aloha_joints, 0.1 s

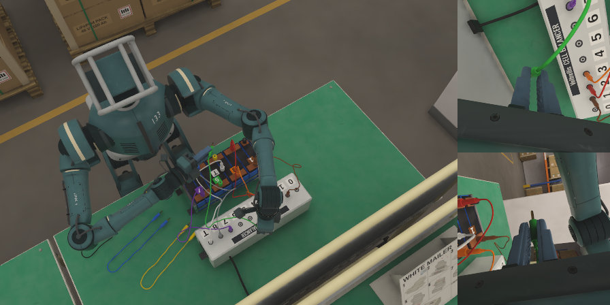R joints 75 23 -84 119 -57 13 -138, 281 170 294, -24 97 -4, -7 3 100, 10. L joints 104 22 -87 49 -81 98 85, 614 184 285, 5 -13 -99, -82 56 -11, 10. Torso joints 369. Base. Camera 953 -75 1617, -42 20 -88, 51 86 -4
[1.810, 0.384, -1.519, 0.854, -1.405, 1.716, 1.476, 0.09, 1.309, 0.402, -1.459, 2.078, -0.999, 0.231, -2.401, 0.09, 0.369, 0.000, 0.000, 0.000]

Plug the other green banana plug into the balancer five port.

[1.811, 0.378, -1.520, 0.849, -1.406, 1.717, 1.476, 0.00, 1.304, 0.406, -1.454, 2.080, -0.998, 0.235, -2.405, 0.00, 0.369, 0.000, 0.011, 0.015]
